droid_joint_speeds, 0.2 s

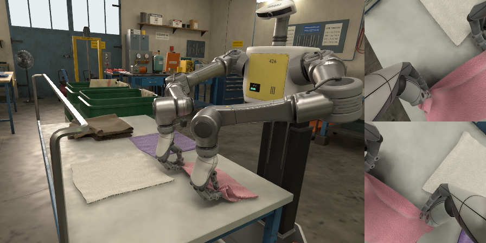R joints 71 16 -70 72 79 -89 66, 609 45 837, -71 0 -70, 70 1 -71, 0, tips 18 47 132, 18 63 135, 5 60 135, -11 56 131. L joints 65 51 -75 90 86 -82 51, 608 245 838, -70 0 -71, -71 0 70, 0, tips 18 -46 133, 19 -64 136, 6 -61 135, -11 -56 131. Torso joints 720. Base. Camera 1075 747 1236, -53 -80 -26, -84 54 4

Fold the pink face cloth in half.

[0.03, -0.11, 0.01, -0.32, 0.05, 0.01, -0.21, 1.00, 0.000, 0.000, 0.000, 0.000, 0.000, 0.000, 0.000, 0.000, 0.000, 0.000, 0.000, 0.000, 0.02, -0.13, 0.00, -0.27, 0.03, -0.02, -0.15, 1.00, 0.000, 0.000, 0.000, 0.000, 0.000, 0.000, 0.000, 0.000, 0.000, 0.000, 0.000, 0.000, 0.000, 0.000, 0.000, 0.00]
